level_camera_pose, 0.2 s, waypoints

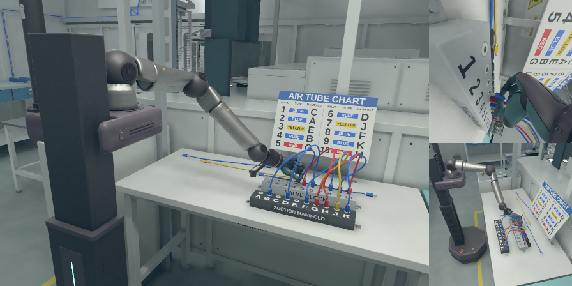R 373 490 1136, 77 54 -35, 42 0 91, 0, tips 18 35 105, 19 57 107, 7 45 63, -10 42 56, -22 42 51. Base. Camera 554, 1 29 96, 100 -2 0
R593623534577554465542500591000t500500500i500500500m500500500r500500500l500500500 B500500500

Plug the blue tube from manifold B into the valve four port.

R592624534576554465542500591000t503521486i505479485
